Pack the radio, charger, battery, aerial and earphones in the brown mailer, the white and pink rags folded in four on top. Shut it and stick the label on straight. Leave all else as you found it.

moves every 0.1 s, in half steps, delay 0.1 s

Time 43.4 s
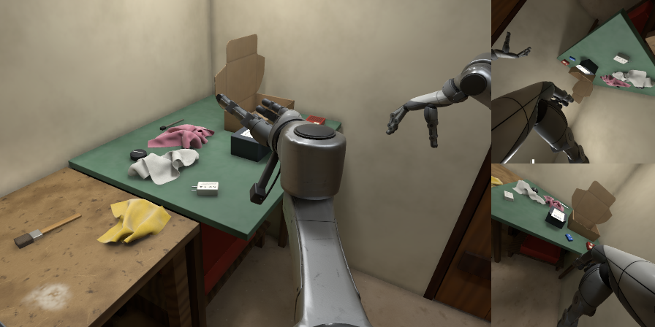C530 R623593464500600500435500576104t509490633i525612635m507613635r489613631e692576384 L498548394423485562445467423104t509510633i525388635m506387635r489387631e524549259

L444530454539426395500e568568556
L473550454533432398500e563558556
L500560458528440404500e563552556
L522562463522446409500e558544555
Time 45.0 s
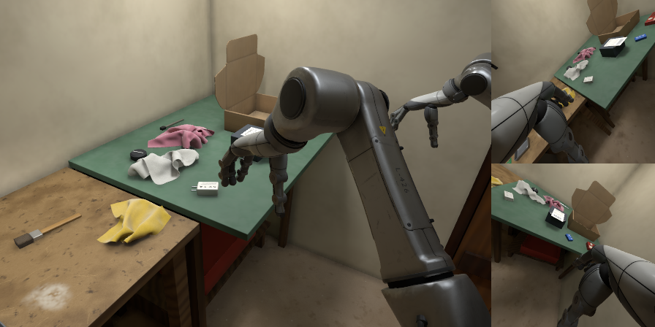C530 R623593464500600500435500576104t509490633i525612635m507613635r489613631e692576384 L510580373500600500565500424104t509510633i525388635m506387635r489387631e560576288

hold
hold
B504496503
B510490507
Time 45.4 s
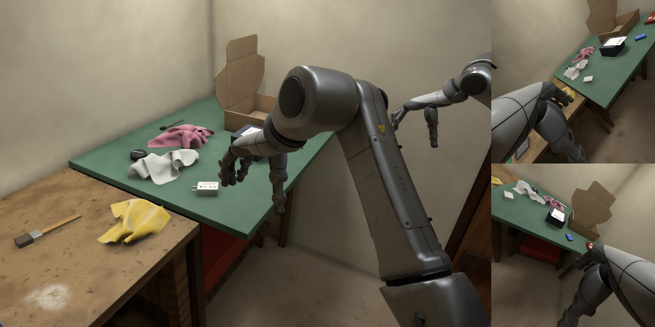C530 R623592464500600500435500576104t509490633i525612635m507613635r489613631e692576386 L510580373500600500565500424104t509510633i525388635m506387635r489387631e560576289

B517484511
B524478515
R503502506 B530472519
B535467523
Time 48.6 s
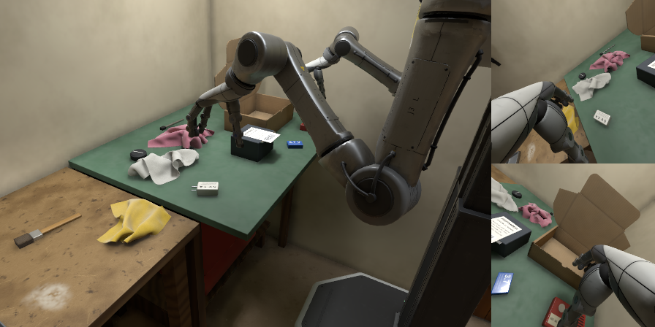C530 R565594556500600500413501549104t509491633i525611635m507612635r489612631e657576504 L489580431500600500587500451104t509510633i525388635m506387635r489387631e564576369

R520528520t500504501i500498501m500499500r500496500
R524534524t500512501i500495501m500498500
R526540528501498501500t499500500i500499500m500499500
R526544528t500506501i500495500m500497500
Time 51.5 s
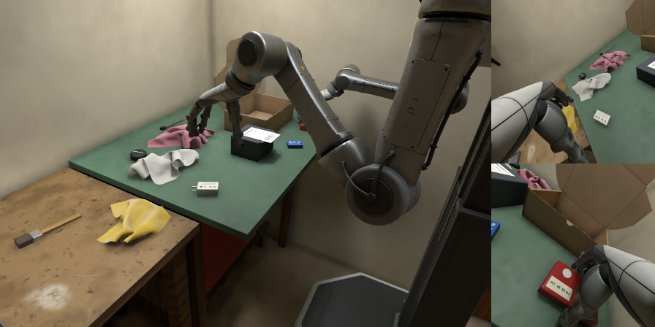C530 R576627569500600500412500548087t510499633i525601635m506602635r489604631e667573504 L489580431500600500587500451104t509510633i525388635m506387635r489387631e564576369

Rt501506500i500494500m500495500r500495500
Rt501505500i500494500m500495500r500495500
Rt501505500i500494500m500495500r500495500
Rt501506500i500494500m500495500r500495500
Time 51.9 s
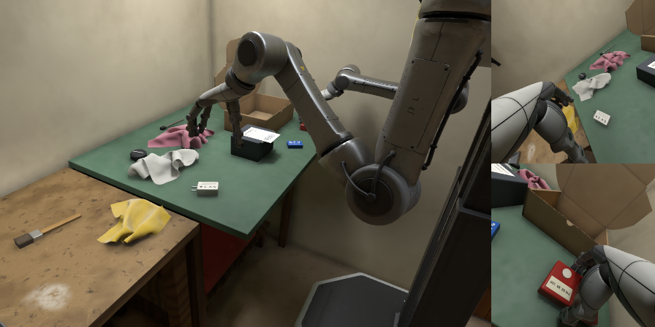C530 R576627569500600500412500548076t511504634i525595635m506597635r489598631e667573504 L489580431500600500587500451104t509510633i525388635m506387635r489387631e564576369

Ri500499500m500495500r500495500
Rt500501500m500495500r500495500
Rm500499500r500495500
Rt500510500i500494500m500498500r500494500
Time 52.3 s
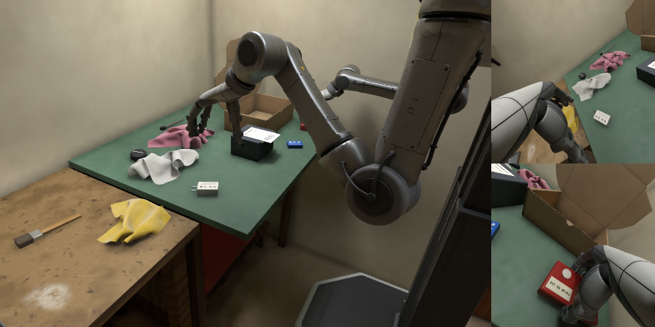C530 R576627569500600500412500548070t511506634i525592635m506592635r489591631e667573504 L489580431500600500587500451104t509510633i525388635m506387635r489387631e564576369

Rt501520499i499489500m500496499r500498500
Rt502527498i499486499m500494499r500498500
Rt502526498r500497500
R501492499t502526497i499486499m500493499
R501482499t502526497
R500468497t501526497
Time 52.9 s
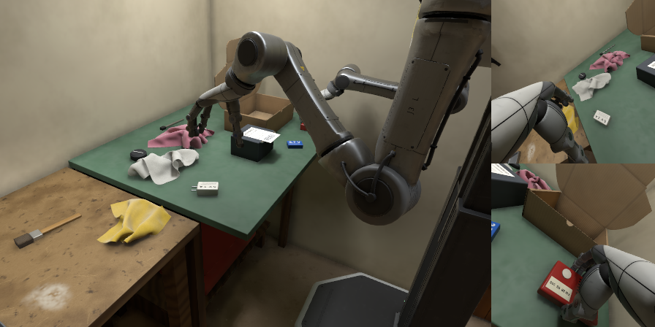C530 R576625569500600500412500548067t512508634i525591635m506592635r489592631e667573504 L489580431500600500587500451104t509510633i525388635m506387635r489387631e564576369

R500452497t501526497
R499438499t501526497e497500506
R499430499t501526497e496500510
R496426499t501526497e494498520
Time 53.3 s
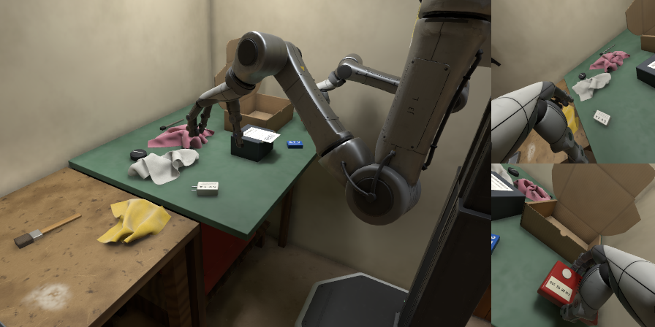C530 R576613568500600500412500548067t512509634i525591635m506592635r489592631e667573505 L489580431500600500587500451104t509510633i525388635m506387635r489387631e564576369

R492424500t501526497e492498526
R477434503500502500500t501526497e476500533
R456454510t501526497e455504537
R439474516t501526497
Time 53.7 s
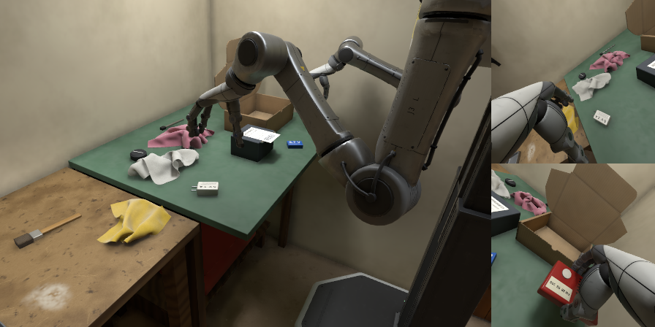C530 R570600569500600500413500549067t512509634i525591635m506592635r489592631e662573511 L489580431500600500587500451104t509510633i525388635m506387635r489387631e564576369

R431488519t501526497
R429496520t501526497
R432496520t501525497
R432496520t501525497
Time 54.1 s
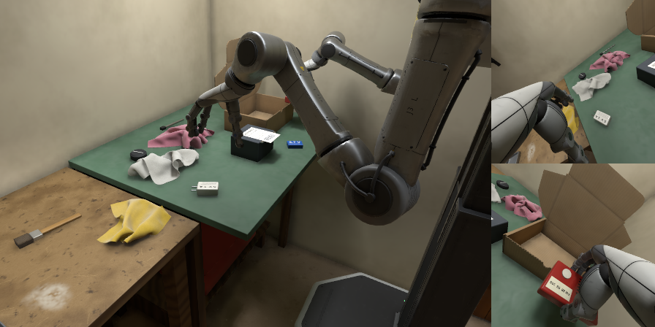C530 R557599574500600500413500548067t512509634i525591635m506592635r489592631e651574517 L489580431500600500587500451104t509510633i525388635m506387635r489387631e564576369

R431496519501502501500t501526497
R431496519t501526497
R431496519t501525497
R431498519t501525497
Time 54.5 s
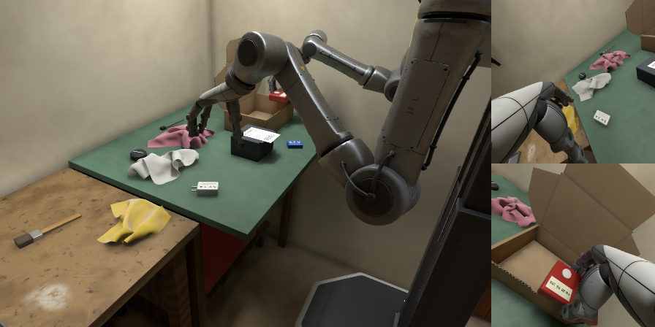C530 R541599579500600500413500549067t512509634i525591635m506592635r489592631e637572523 L489580431500600500587500451104t509510633i525388635m506387635r489387631e564576369

R434500519t501525497
R442514516t501525497
R458538512t501525497
R475556506501502501500t501525497
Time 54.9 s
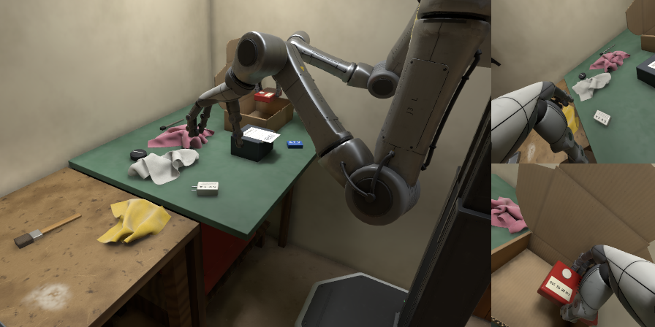C530 R527602583500600500413500549067t512509634i525591635m506592635r489592631e624569528 L489580431500600500587500451104t509510633i525388635m506387635r489387631e564576369

R493566501t501525497
R501566499t500525497
R504560499t500525497
R504548499t500525497
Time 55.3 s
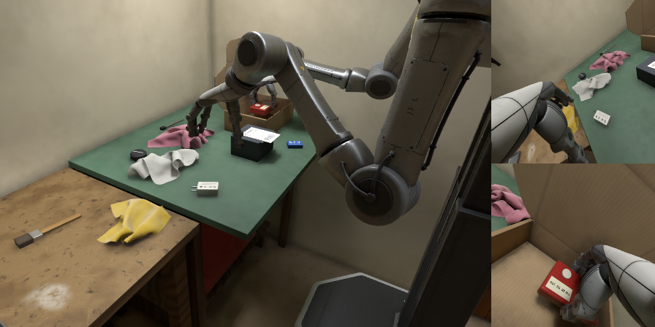C530 R525618584500600500413500550067t512509634i525591635m506592635r489592631e621570525 L489580431500600500587500451104t509510633i525388635m506387635r489387631e565576369

R503536497t500525497
R503520497t500525497
R503506497t500525497
Rt500525497
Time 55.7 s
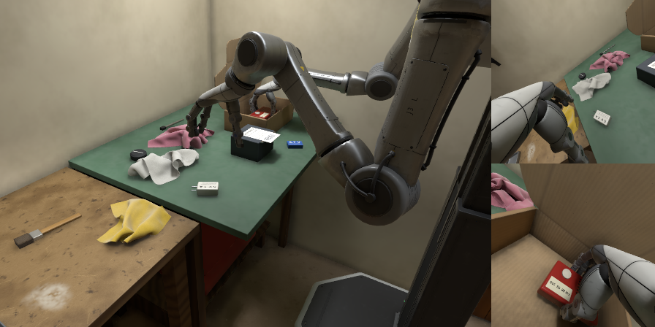C530 R525623583500600500413500550067t512508634i525591635m506592635r489592631e621570524 L489580431500600500587500451104t509510633i525388635m506387635r489387631e565576369

Rt500525497
Rt500525497
R501498499t500525497
R500502500t500525497
R500504500t500525497
R501504499t500525497
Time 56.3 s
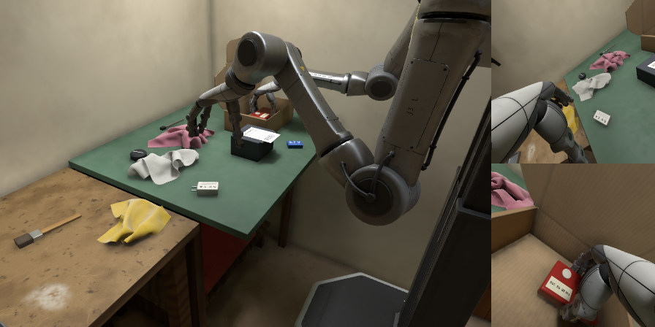C530 R525624584500600500413500550067t512508634i525591635m506592635r489592631e620570524 L489580431500600500587500451104t509510633i525388635m506387635r489387631e564576369

R503504497t500525497i500486499
R501504499t500525497
R501504499500498500500t500525497
R500502497t500525497
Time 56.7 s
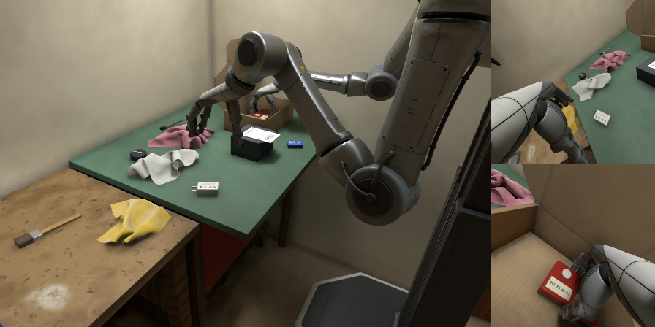C530 R525626583500600500413500550067t512508634i525591635m506592635r489592631e620570524 L489580431500600500587500451104t509510633i525388635m506387635r489387631e564576369

R501502499t500525497
R501502499t500525497
R501498499t500526497
Rt500525497
Rt500525497
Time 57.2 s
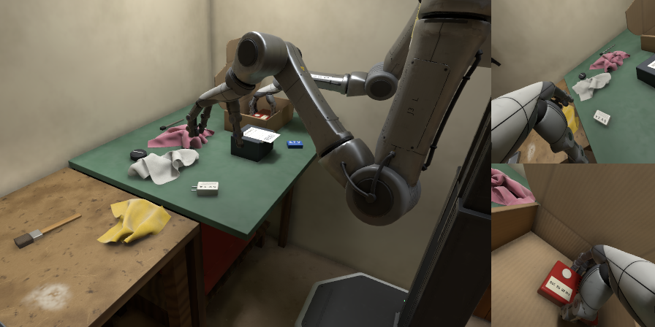C530 R525626583500600500413500549067t512508634i525591635m506592635r489592631e620570524 L489580431500600500587500451104t509510633i525388635m506387635r489387631e564576369

Rt500526497
R501498499t500526497
Rt500525497
Rt500519499i499489500m500495500r500497500
Rt500506500i500496500m500498500r500499500
Rt500499500i500501500m500501500r500501500
hold
Ri500501500m500501500r500501500
Rt500499500i500501500m500501500r500501500
Rt500498500i500503500m500503500r500503500
Rt499495500i500507500m500506500r500506500
Rt499496500i500505500m500505500
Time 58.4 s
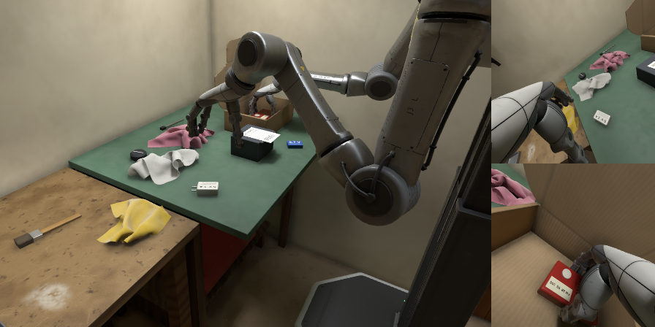C530 R525626583500600500413500549073t511505634i525594635m507595635r489595631e620570524 L489580431500600500587500451104t509510633i525388635m506387635r489387631e564576369

Rt500498500
Rt500501500
hold
hold
R501486499t500502500i499499500r500498500
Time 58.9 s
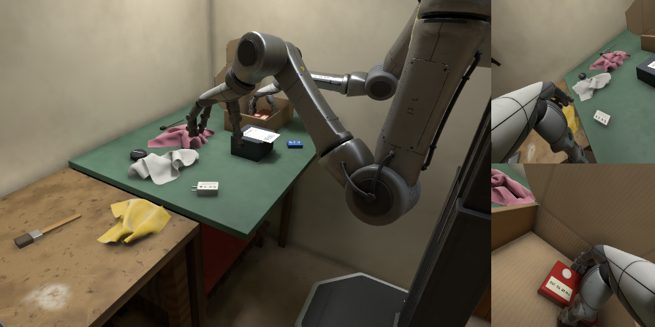C530 R525626583500600500413500549079t511503634i525599635m507599635r489599631e620570524 L489580431500600500587500451104t509510633i525388635m506387635r489387631e564576369

R501470499t500507500i499496500m500498500
R503454497t500502500i500499500m500499500r500499500
R503440497t500504500i500498500m500498500
R501426496t500498500i500501500
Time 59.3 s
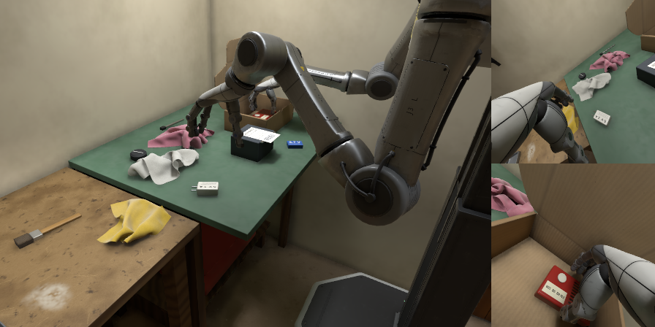C530 R525617583500600500413500549074t511507634i525596635m507598635r489597631e621570525 L489580431500600500587500451104t509510633i525388635m506387635r489387631e564576369

R504420490
R514430474499494499500
R524448453499488499500
R532472436500482500500
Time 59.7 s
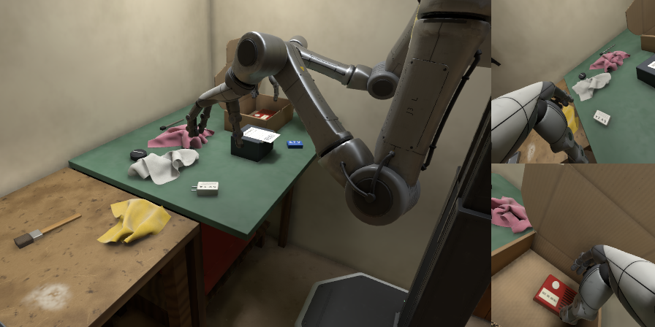C530 R527602578500600500411500545075t511506634i525597635m507597635r489598631e625570526 L489580431500600500587500451104t509510633i525388635m506387635r489387631e564576369

R536490426500478500500
R539500421499478499500
R538500419499478499500
R536502421499478499500
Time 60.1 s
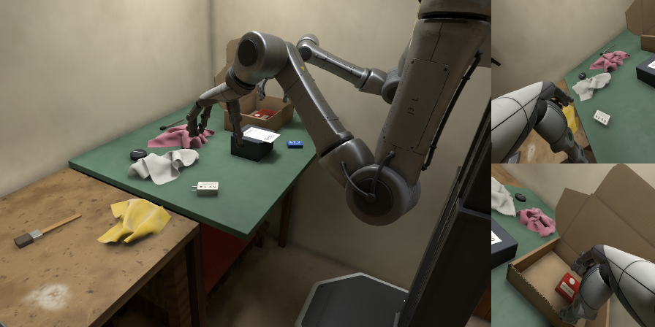C530 R535601561500600501405499531075t511506634i525597635m507597635r489598631e636574520 L489580431500600500587500451104t509510633i525388635m506387635r489387631e564576369

R538502422499478499500
R538500422497478500500
R539500421497478500500
R538506422499476499500
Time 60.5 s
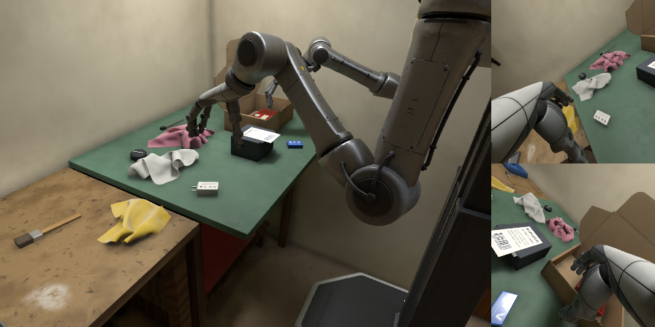C530 R542601546499600501401499517075t511506634i525597635m507597635r489598631e644575516 L489580431500600500587500451104t509510633i525388635m506387635r489387631e564576369

R535516425499474499500
R529532433499480499500
R525550440499488499500
R521564450497492500500e528504457
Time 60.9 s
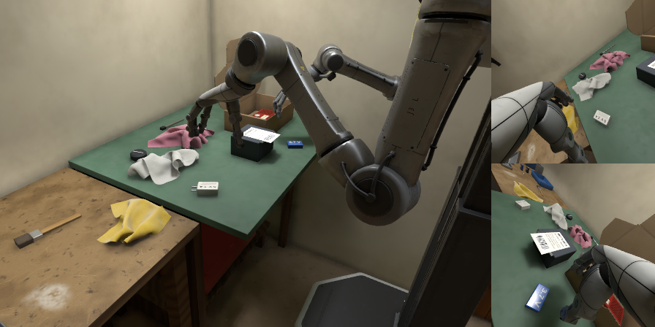C530 R549608529500600501400500500075t511506634i525597635m507597635r489598631e656575509 L489580431500600500587500451104t509510633i525388635m506387635r489387631e564576369

R515572459499492501500
R508568474500494500500
R507562487
R504548496
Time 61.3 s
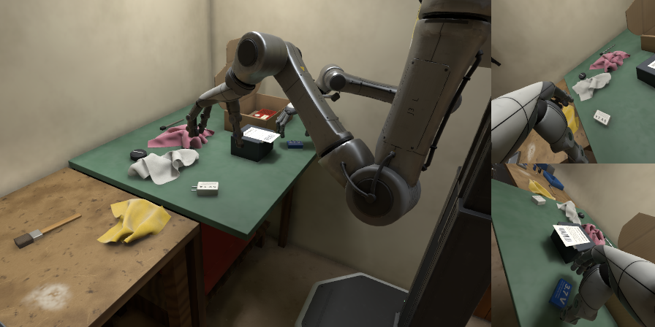C530 R551623523501600500400501496075t511505634i525597635m507597635r489598631e659576503 L489580431500600500587500451104t509510633i525388635m506387635r489387631e564576369

R501532499
R501516499
hold
hold
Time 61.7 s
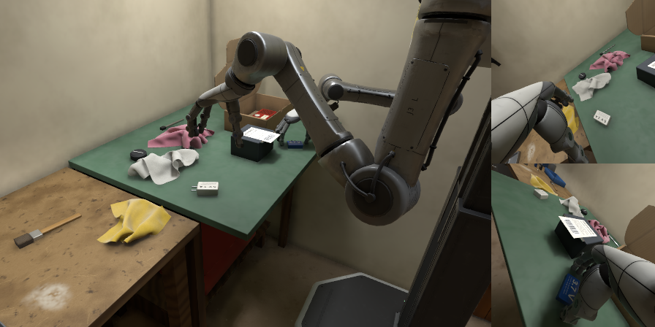C530 R551627523501600500400501496075t511505634i525597635m507597635r489598631e659576502 L489580431500600500587500451104t509510633i525388635m506387635r489387631e564576369

hold
Rt501504500i500497500m500496500r500497500
Rt501505500i500495500m500495500r500495500
Rt501505500m500495500
Rt501505500i500495500m500495500r500495500
Rt501505500i500495500m500495500r500495500
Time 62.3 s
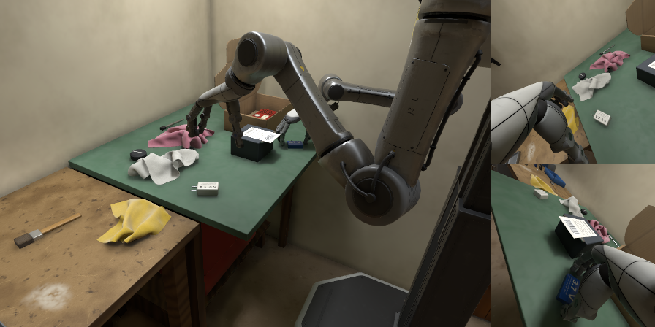C530 R551627523500600500400501496067t512510634i525593635m507592635r489593631e659576502 L489580431500600500587500451104t509510633i525388635m506387635r489387631e564576369

Rt501505500i500495500m500495500r500495500
Rt501504500i500495500m500495500r500495500
Rt501504500i500495500m500495500r500495500
Rt501504500i500495500m500495500r500495500
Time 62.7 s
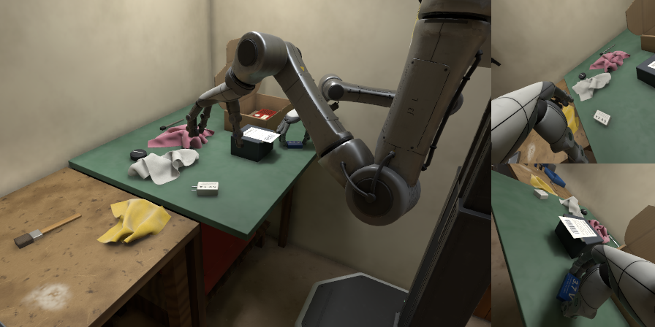C530 R551627523500600500400500496055t513515634i525587635m506586635r489588631e659576502 L489580431500600500587500451104t509510633i525388635m506387635r489387631e564576369

Rt500499500i500495500m500500499r500495500
Rt500503500i500499500m500499500r500495500
Rt501509499i500497499m500498499
Rt501516498i500495499m500496499
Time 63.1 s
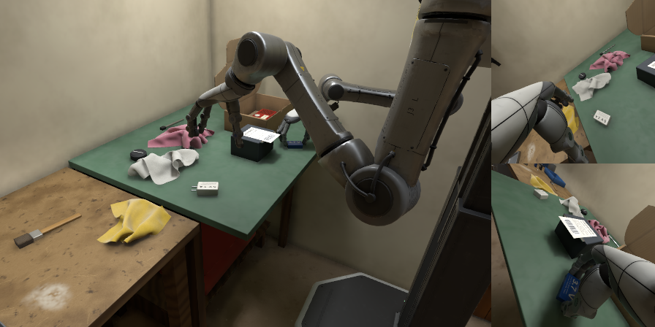C530 R551627523501600500400501496053t513515634i525584636m506584635r489581632e659576502 L489580431500600500587500451104t509510633i525388635m506387635r489387631e564576369

Rt501515498i500493499
Rt501515498i499492499m500494499r500498500
R501492501500498500500t501514498i499491499
R503482503500496500500t501514498
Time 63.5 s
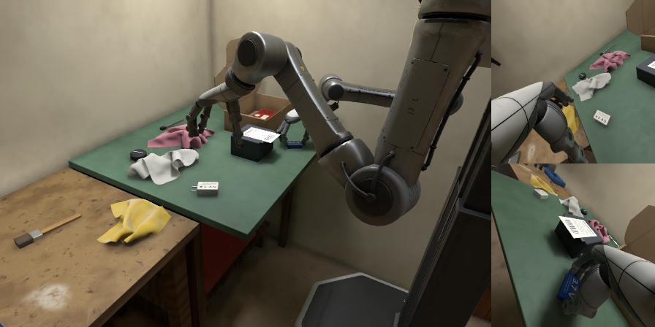C530 R551627523501600500400501496050t513518634i525584635m507584635r489579631e659576502 L489580431500600500587500451104t509510633i525388635m506387635r489387631e564576369

R504468504499492501500t501514498
R506452508499488501500t501514498
R506440511500486500500t501514498
R506430514500484500500t501514498
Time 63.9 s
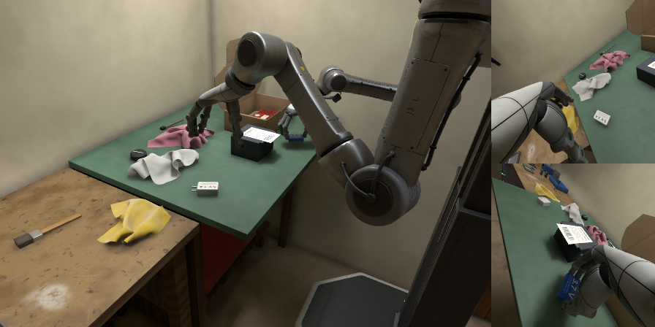C530 R552617525500600500401500488050t513517634i525583635m507584635r489578631e661574510 L489580431500600500587500451104t509510633i525388635m506387635r489387631e564576369

R504426518500482500500t501514498e496486558
R502426524500480500500t501514498
R496440527500478500500t501514498
R489462534500472500500t501514498
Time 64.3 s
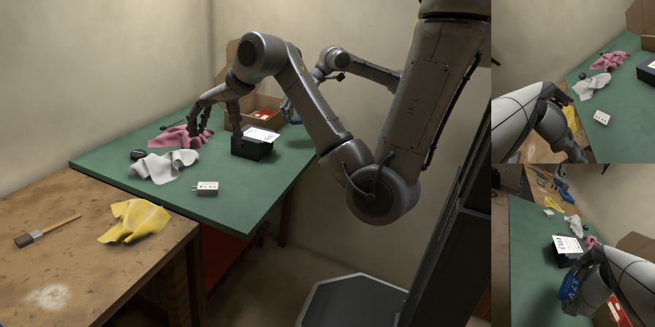C530 R552603530499600501404500473050t513517634i525583635m507584635r489578631e660570524 L489580431500600500587500451104t509510633i525388635m506387635r489387631e564576369

R481480543499468499500t501514498
R475490548499468499500t501514498
R471496553499468501500t501514498
R469496554499468501500t501514498e452466563
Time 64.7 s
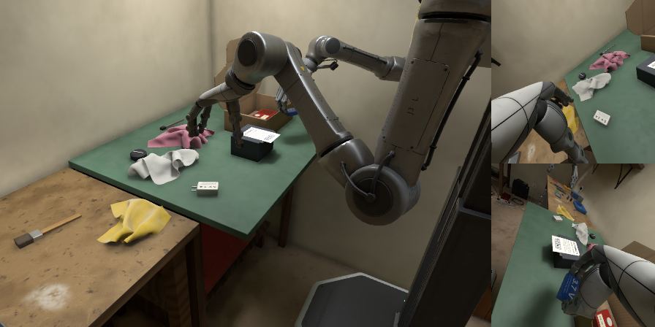C530 R547601540500600500413500450050t513517634i525583635m507584635r489578631e652562541 L489580431500600500587500451104t509510633i525388635m506387635r489387631e564576369

R471496553500468500500t501514498e447466557
R472496551500468500500t501514498e445466553
R501500499500500500500t501514498
Rt501514498
